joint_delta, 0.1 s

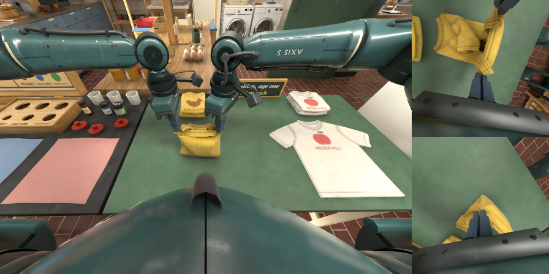R joints 106 23 -101 102 -72 83 -162, 405 -44 146, -6 1 -100, -85 52 6, 3. L joints 105 34 -100 107 107 -81 -19, 410 92 146, -7 -9 -99, -100 -1 7, 3. Torso joints 353. Base. Head 0 50. Camera 106 0 456, 64 0 -77, 0 -100 0

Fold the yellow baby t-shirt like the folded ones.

R485479491425508509495502 L486477492424512495440502 B500500500
